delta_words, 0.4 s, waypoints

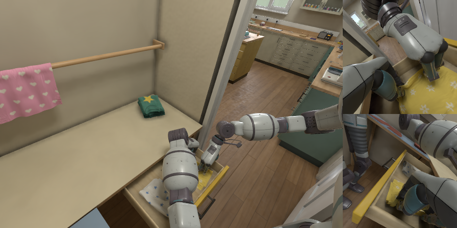R 284 795 552, -1 100 0, -70 -1 -72, 0, tips 19 47 153, 28 65 155, 5 63 154. L 197 796 630, 0 100 0, -69 0 -72, 0, tips 22 -44 154, 30 -64 155, 5 -63 155. Base. Camera 1526, 7 61 79, 99 -12 0

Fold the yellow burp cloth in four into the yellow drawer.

R right 2 down 2 away 2 tipaway 0 open 23t503489500i504516500m501517501 L right 2 away 4 tipaway 1 open 24t499509500i499482499m501482500 B500500500
